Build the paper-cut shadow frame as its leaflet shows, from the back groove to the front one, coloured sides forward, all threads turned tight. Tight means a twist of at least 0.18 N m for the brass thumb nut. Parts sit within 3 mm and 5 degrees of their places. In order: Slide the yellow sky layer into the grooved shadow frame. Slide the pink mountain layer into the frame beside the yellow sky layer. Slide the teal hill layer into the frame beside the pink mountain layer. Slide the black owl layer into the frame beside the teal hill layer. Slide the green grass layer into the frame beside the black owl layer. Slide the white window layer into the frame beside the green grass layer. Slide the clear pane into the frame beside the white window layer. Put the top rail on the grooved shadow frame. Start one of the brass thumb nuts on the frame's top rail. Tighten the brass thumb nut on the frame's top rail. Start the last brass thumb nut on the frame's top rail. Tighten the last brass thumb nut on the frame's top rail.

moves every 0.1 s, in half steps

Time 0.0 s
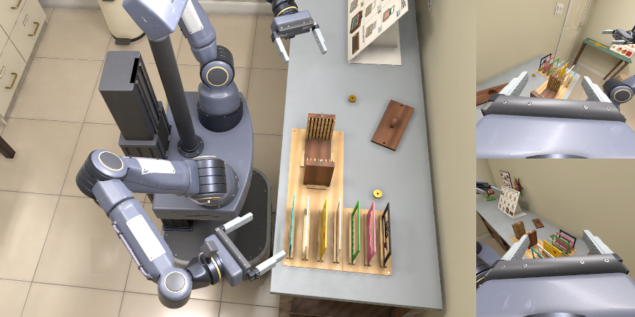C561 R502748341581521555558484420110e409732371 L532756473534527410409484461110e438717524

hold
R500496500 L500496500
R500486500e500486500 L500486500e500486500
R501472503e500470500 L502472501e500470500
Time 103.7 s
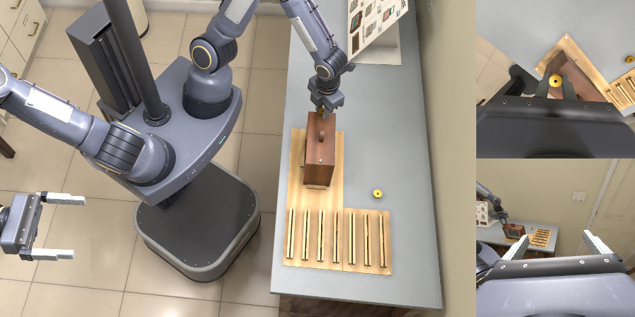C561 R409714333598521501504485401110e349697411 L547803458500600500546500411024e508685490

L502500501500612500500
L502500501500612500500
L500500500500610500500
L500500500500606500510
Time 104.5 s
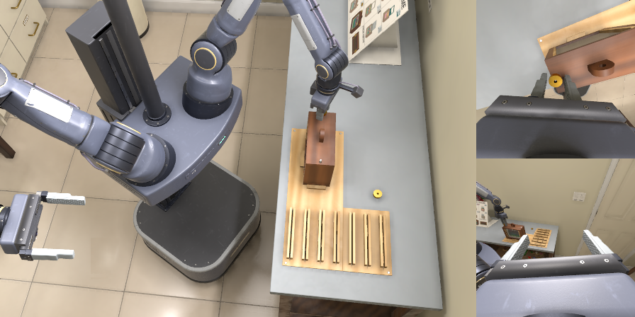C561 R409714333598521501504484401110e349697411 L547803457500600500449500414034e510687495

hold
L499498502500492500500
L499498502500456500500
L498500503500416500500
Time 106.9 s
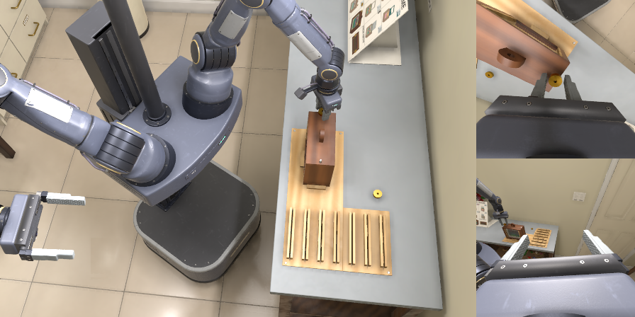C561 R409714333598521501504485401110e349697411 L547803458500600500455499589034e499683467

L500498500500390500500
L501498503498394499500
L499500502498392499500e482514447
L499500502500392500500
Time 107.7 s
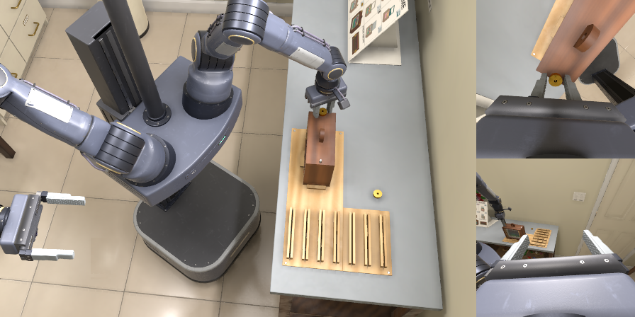C561 R409714333598521501504484401110e349697411 L547803458500600500411500455034e493690445

L499500502500392500500
L499500502500400500500
L499500502500436500500
hold
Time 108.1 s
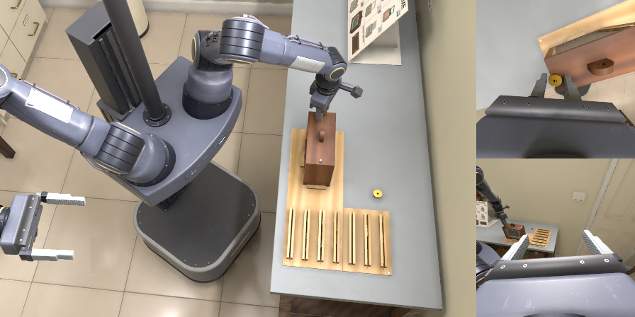C561 R409714333598521501504485401110e349697411 L547803457500600500448500414034e490695435

L501500503500496500500
L501500503500500500466
hold
hold
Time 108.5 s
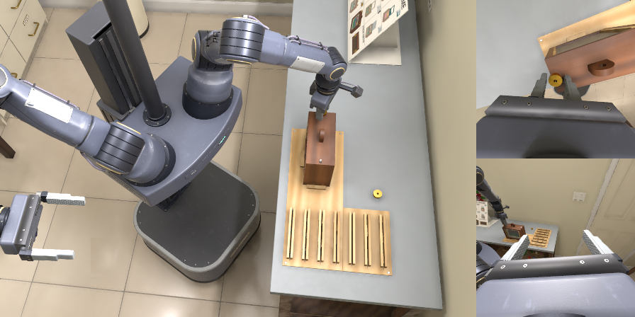C561 R409714333598521501504485401110e349697411 L547803458500600500450500413034e490696435

hold
hold
hold
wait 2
L499500502500544500500
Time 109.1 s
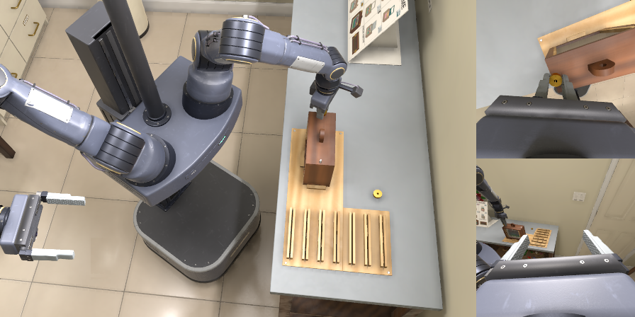C561 R409714333598521501504485401110e349697411 L547803458500600500448500415024e490696435

L499500502500588500500
L499500502499608502500
L499500502499608502500
L499500502499606502500
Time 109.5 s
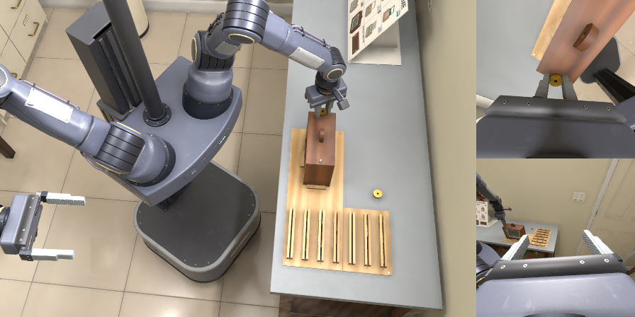C561 R409714333598521501504485401110e349697411 L547803458500600500403500476024e493689445

L499500502499606502500
L499500502499606502500
L499500502499608502500
L499500502499608502500e516486547
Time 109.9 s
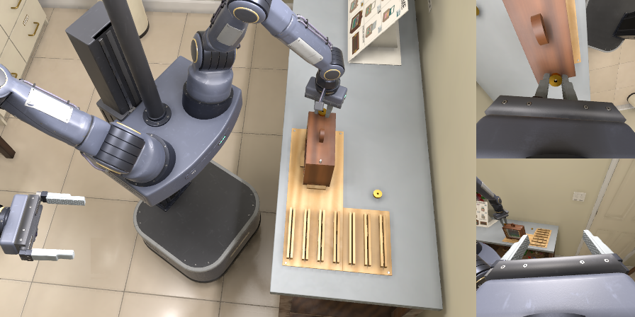C561 R409714333598521501504485401110e349697411 L547803458500600500414500551024e496685457

L499500502499606502500
L499500502499608502500
L499500502500608500500
L499500502500610500500
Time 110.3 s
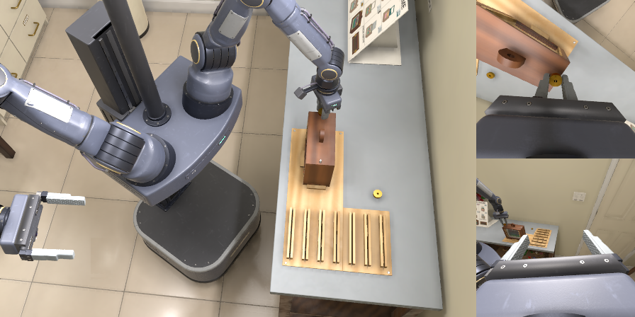C561 R409714333598521501504485401110e349697411 L547803458500600500467500594024e499683467

L499500502500606500500
L499500502500608500500
L499500502500608500500
L499500502502608501500
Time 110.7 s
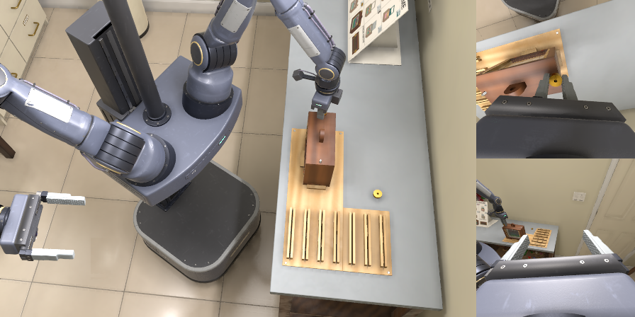C561 R409714333598521501504485401110e349697411 L547803458500600500551500586024e502683476

L499500502502608501500
L499500502500610500500
L499500502500610500500
L499500502500608500500e508504520
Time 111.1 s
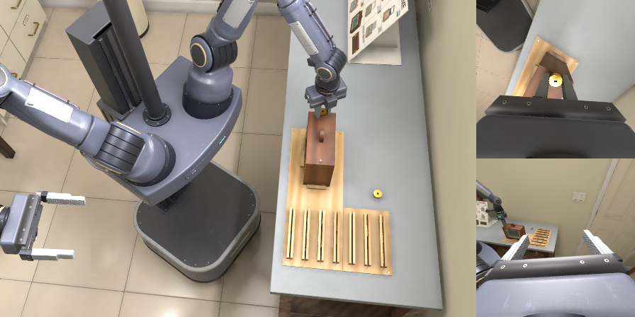C561 R409714333598521501504485401110e349697411 L547803458500600500597500524024e505683482

L499500502500606500500
L499500502500608500500
L499500502500606500500
L499500502500610500500
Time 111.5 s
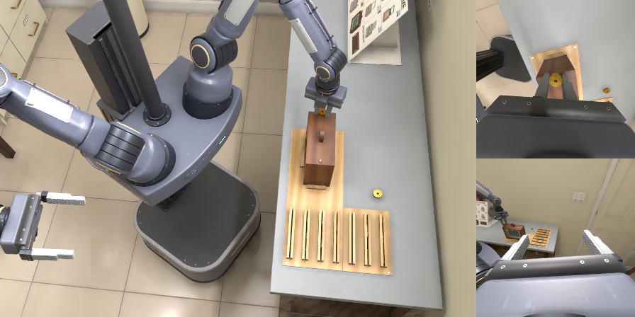C561 R409714333598521501504485401110e349697411 L547803458500600500586500449024e507684487

L499500502500608500500
L499500502500606500500
L499500502500610500500
L499500502500610500500
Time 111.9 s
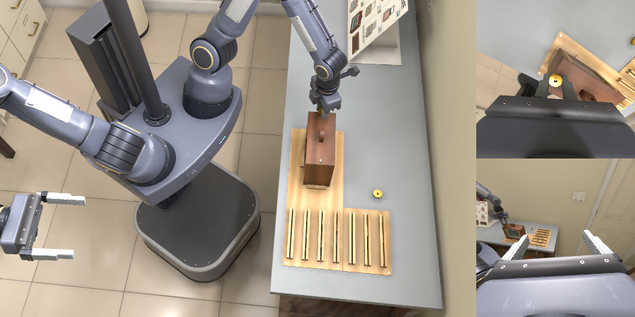C561 R409714333598521501504485401110e349697411 L547803458500600500524500403024e508685492

L499500502500608500500
L499500502500606500500
L499500502500600500510
L499500502500564500500
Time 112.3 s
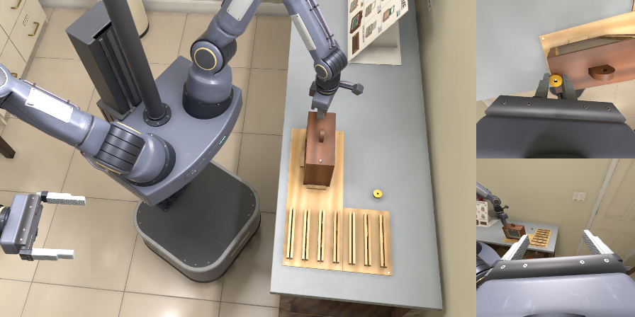C561 R409714333598521501504484401110e349697411 L547803458500600500453500411024e510687496

hold
L500500500500504500500
L502498501500494500500
L502498501500456500500e495496487
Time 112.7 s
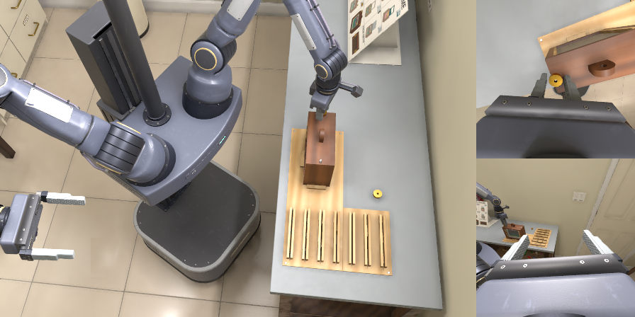C561 R409714333598521501504484401110e349697411 L547803458500600500453500412034e510687496

L499500502500416500500
L498500499500394500500
L499500502500392500500
L502498501500390500500
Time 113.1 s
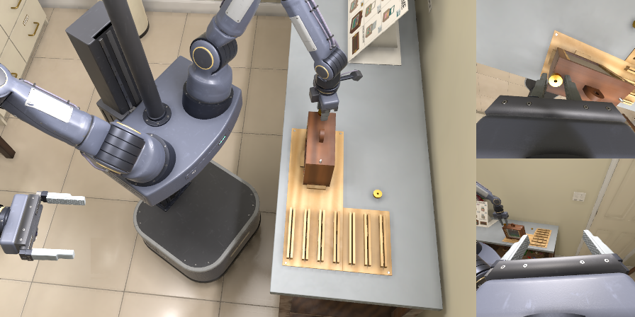C561 R409714333598521501504484401110e349697411 L547803458500600500516500401034e509686492

L499500502500392500500
L500500500500392500500
L499500502500392500500
L502498501500390500500
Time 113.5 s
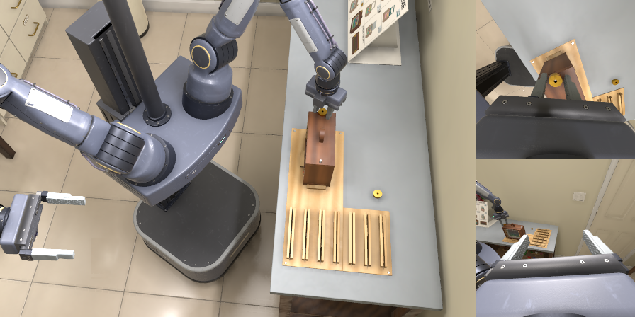C561 R409714333598521501504484401110e349697411 L547804458500600500587500451034e507685489

L499498502500390500500e488494471
L499500502500394500500
L499500502500390500500
L499500502500392500500
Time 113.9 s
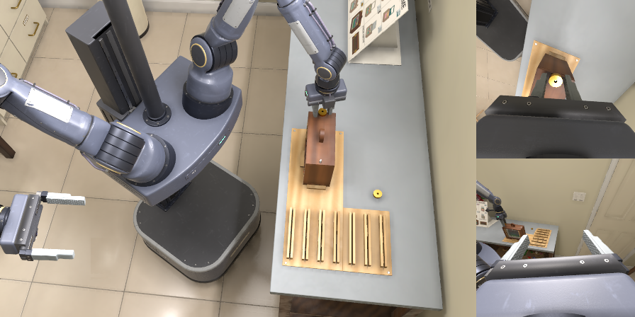C561 R409714333598521501504484401110e349697411 L547803458500600500596500526034e505683483

L500498500500392500500
L500500500500392500500
L500500500500392500500
L499500502500394500500
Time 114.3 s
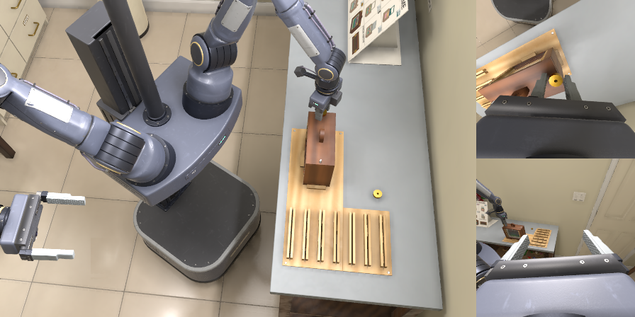C561 R409714333598521501504484401110e349697411 L547803458500600500550500587034e503683477

L499500502500392500500
L499500502500392500500e486502457
L501498503500390500500
L499498502500392500500
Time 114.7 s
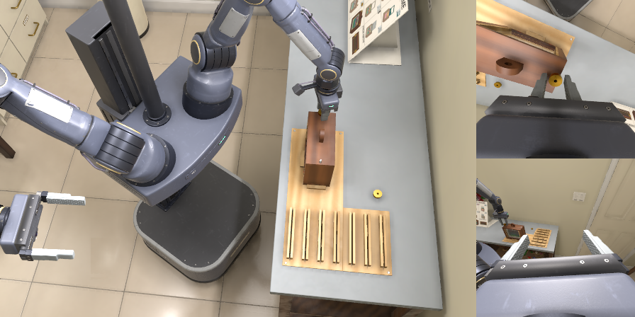C561 R409714333598521501504485401110e349697411 L547803458500600501474500596034e500683469

L499500502500392500500
L499500502500392500500
L502500501500392500500
L502500501498392499500
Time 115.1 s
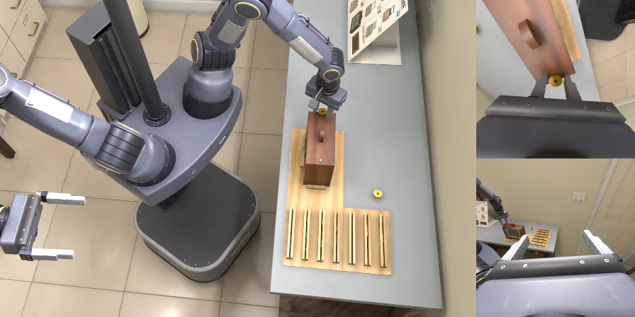C561 R409714333598521501504484401110e349697411 L547803458500600500413500550034e497684459

L499500502498392499500e483516443
L499500502500392500500
L499500502500390500500
L502500501500394500500
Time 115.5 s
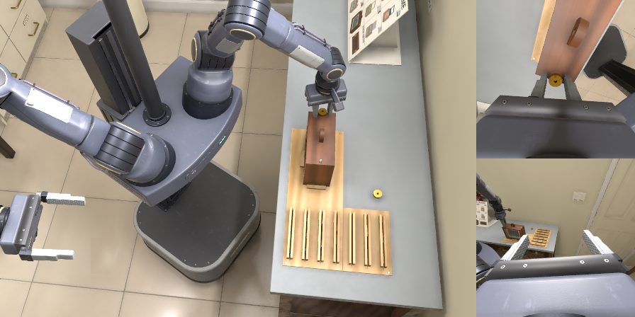C561 R409714333598521501504485401110e349697411 L547803458500600500404500474034e494688447

L501500503500394500500
L499500502500392500500
L499500502500400500500
L499500502500436500500
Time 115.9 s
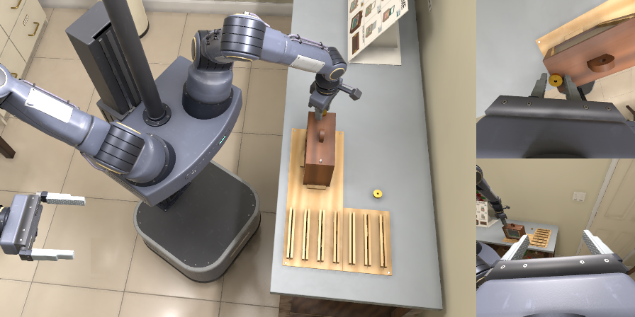C561 R409714333598521501504485401110e349697411 L547803458500600500446500416034e491695436

hold
hold
L501500503500502500466
hold
hold
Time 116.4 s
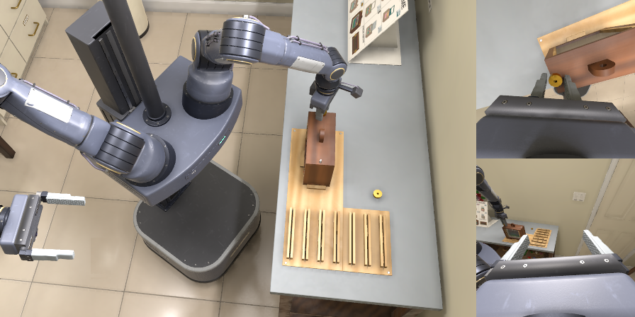C561 R409714333598521501504485401110e349697411 L547804458500600500449500414034e491696435

hold
hold
hold
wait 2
L499498502500542500500
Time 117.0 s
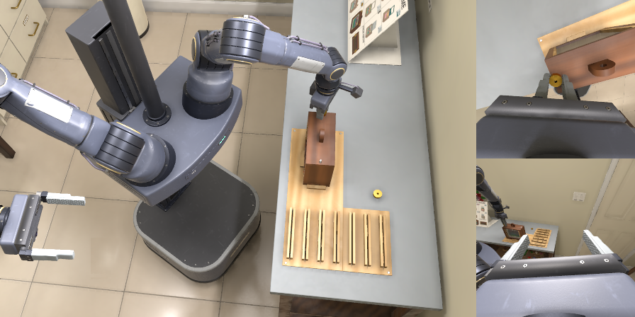C561 R409714333598521501504485401110e349697411 L547804458500600500449500414024e491696435

L499500502500586500500
L499500502499606502500
L499500502499610502500
L499500502499608502500
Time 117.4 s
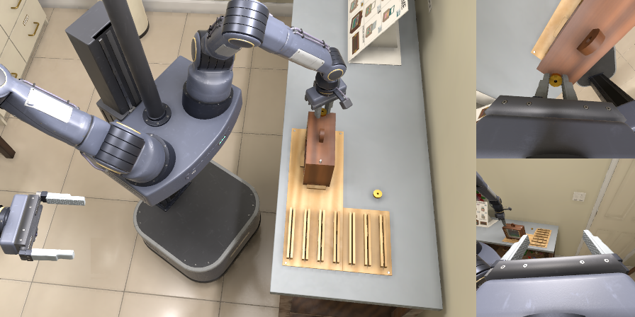C561 R409714333598521501504485401110e349697411 L547804458500600501410500456024e493690445

L501500503499610502500
L501500503499606502500
L501498503499606502500
L501498503499608502500
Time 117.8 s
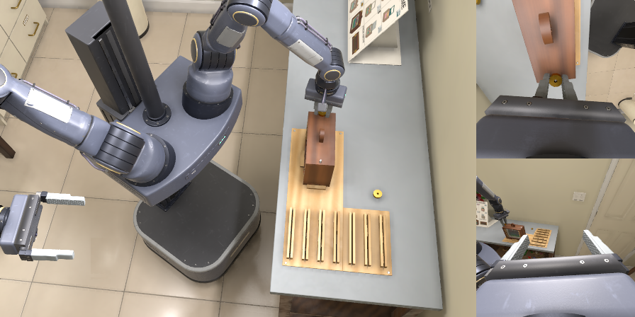C561 R409714333598521501504485401110e349697411 L547804458500600500409500542024e496685457

L501500503499608502500
L499500502499610502500
L499500502500608500500
L499500502500608500500
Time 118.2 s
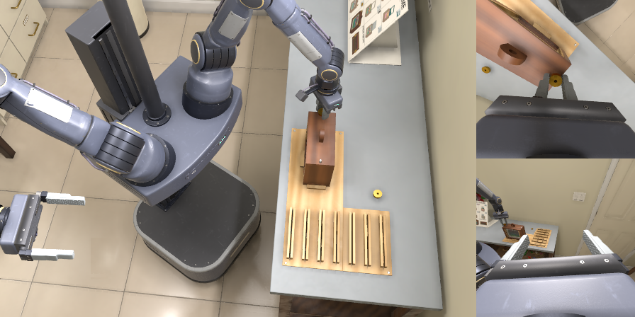C561 R409714333598521501504485401110e349697411 L547804458500600500458500591024e500683467

L499498502500606500500e511498537
L499498502499606502500
L499500502500608500500
L500500500500606500500
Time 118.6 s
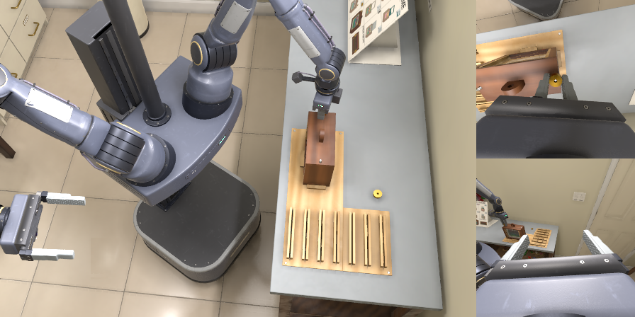C561 R409714333598521501504485401110e349697411 L547804458500600500534500594024e503683475

L500500500500606500500
L500500500500606500500
L500498500500608500500
L500498500500606500500
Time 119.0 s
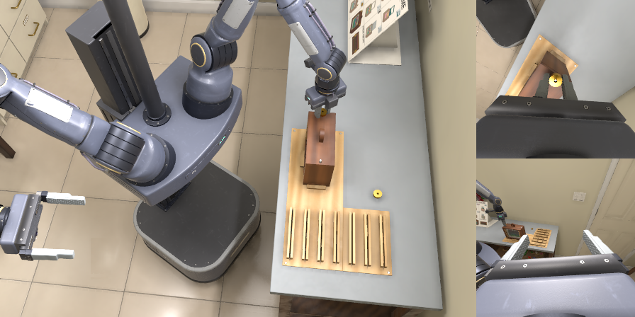C561 R409714333598521501504484401110e349697411 L547804458500600500594500534024e505683482

L499500502500608500500
L499500502500608500500
L499500502500608500500e506504516
L499500502500606500500
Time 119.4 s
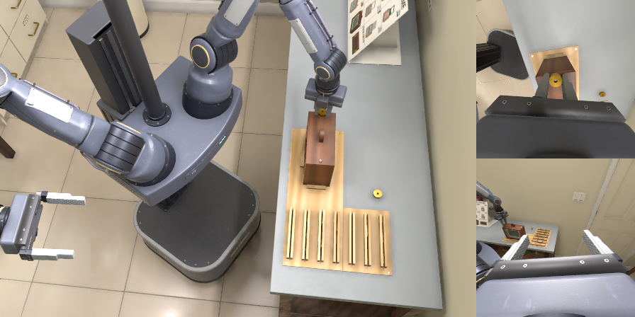C561 R409714333598521501504484401110e349697411 L547804458500600500590500457024e507684487

L499498502500606500500
L499500502500608500500
L499500502500610500500
L499498502500610500500
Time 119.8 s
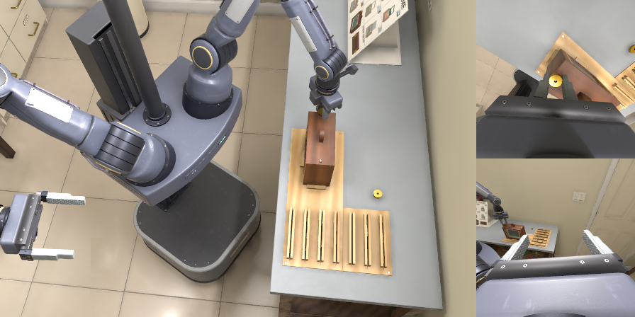C561 R409714333598521501504484401110e349697411 L547804458500600500534500406024e509685491

L499498502500608500500
L499498502500610500500
L500498500500600500510
L500498500500564500500
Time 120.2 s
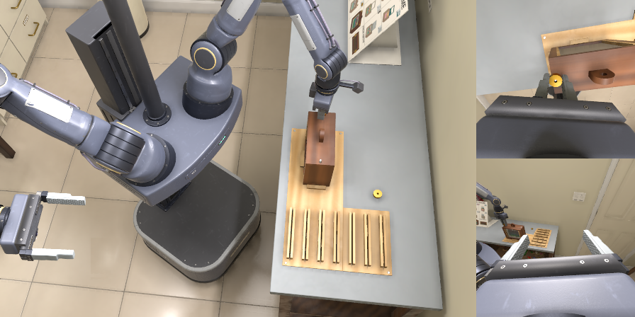C561 R409714333598521501504484401110e349697411 L547804458500600500459500409024e510687495

L500498500500524500500
hold
L499500502500492500500
L499500502500456500500
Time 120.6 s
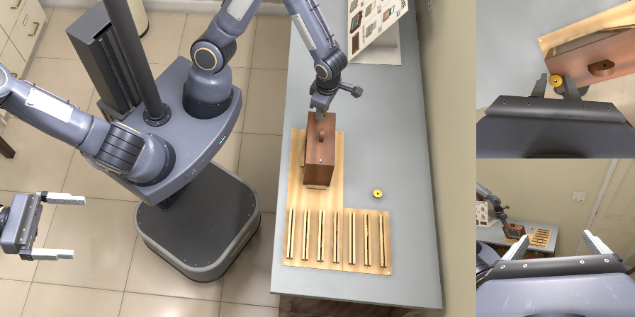C561 R409714333598521501504484401110e349697411 L547804458500600500451500413034e510687496

L499500502500416500500
L500500500500394500500
L499500502500394500500
L501500503500392500500e491492474
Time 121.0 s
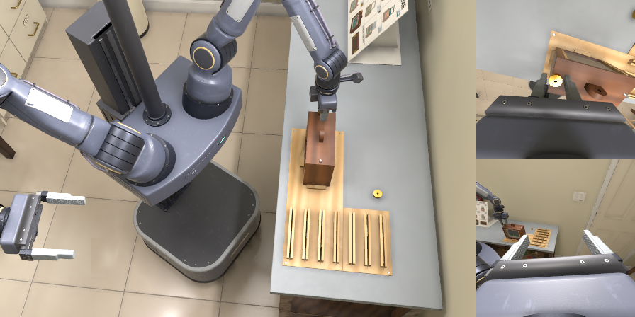C561 R409714333598521501504484401110e349697411 L547804458500600500517500401034e509686493

L501500503500392500500
L500498500500392500500
L500498500500392500500
L499500502500390500500
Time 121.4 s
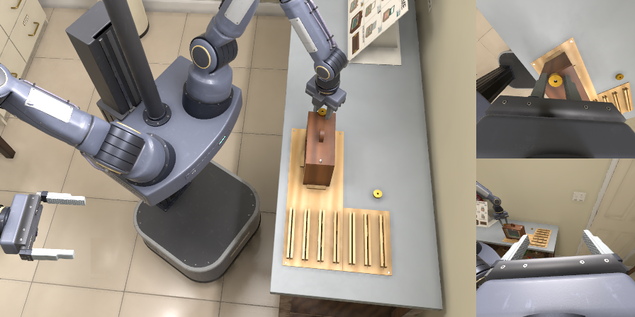C561 R409714333598521501504484401110e349697411 L547804458500600500581500442034e507684488

L499500502500392500500
L499500502500392500500
L500500500500392500500
L500500500500394500500
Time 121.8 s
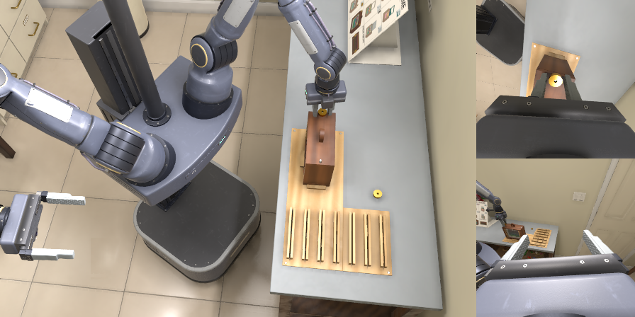C561 R409714333598521501504484401110e349697411 L547804458500600500599500517034e506684483

L500498500500392500500
L499498502500394500500e486498467
L499500502500394500500
L499500502500392500500
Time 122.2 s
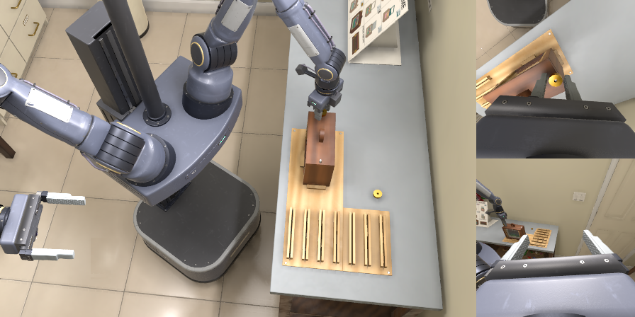C561 R409714333598521501504484401110e349697411 L547804458500600500558499581034e503683477

L501500503499392502500
L501500503499390502500
L500500500500392500500
L498500499500392500500e482502452
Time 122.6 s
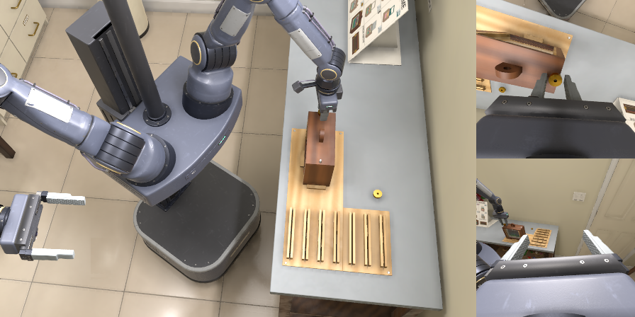C561 R409714333598521501504484401110e349697411 L547804458499600500493500600034e501683470

L499500502500392500500
L499498502500392500500
L501498503500392500500
L499500502500392500500
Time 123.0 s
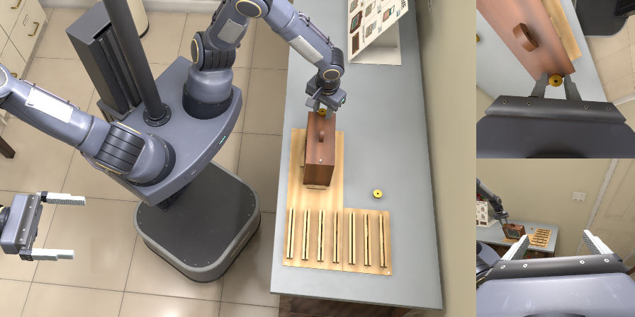C561 R409714333598521501504485401110e349697411 L547804458500600500419500558034e497685459

L499500502500392500500
L499500502500394500500
L501500503500392500500
L501500503500392500500
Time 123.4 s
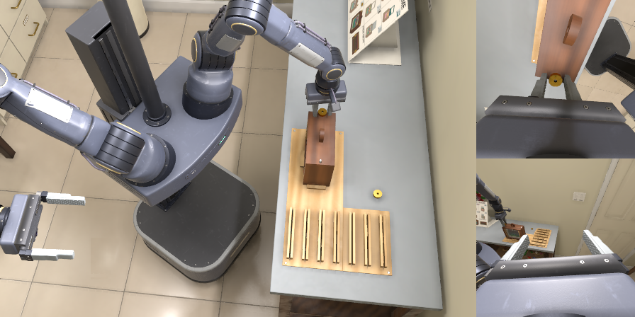C561 R409714333598521501504485401110e349697411 L547804458500600500401500483034e494688448

L500500500500394500500
L499500502500392500500
L501500503500398500500
L501500503500438500500
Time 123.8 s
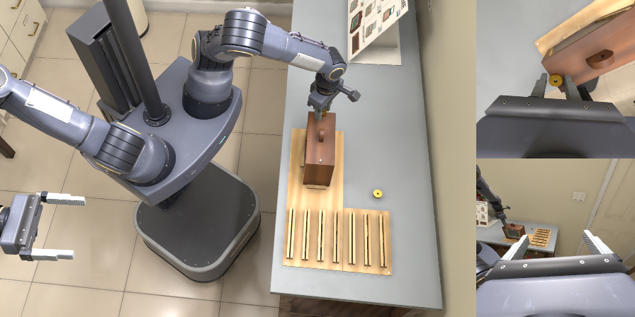C561 R409714333598521501504485401110e349697411 L547804458500600500441500419034e491694438

L502500501500476500500
hold
L499500502500500500466
hold
hold
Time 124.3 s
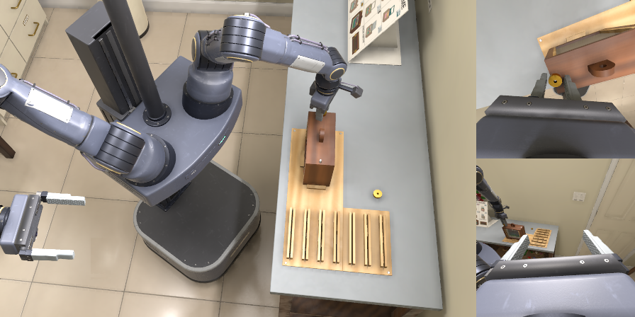C561 R409714333598521501504485401110e349697411 L547804457500600500450500413034e491695436

hold
hold
hold
hold
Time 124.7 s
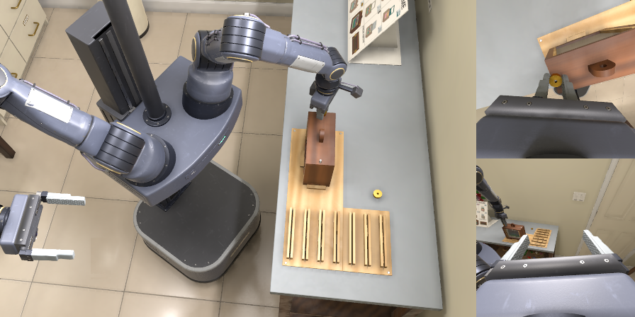C561 R409714333598521501504485401110e349697411 L547804458500600500450500414024e491695436

hold
L499500502500546500500
L499500502500590500500
L499500502500608500500e513472549
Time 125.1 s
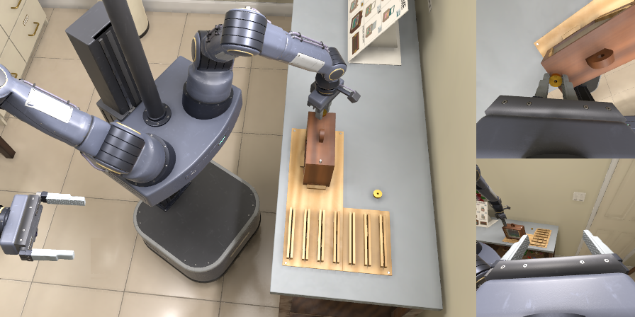C561 R409714333598521501504485401110e349697411 L547804458500600500426500433024e492692440

L501500503500610500500
L501500503500608500500
L501500503499612502500
L501500503499612502500
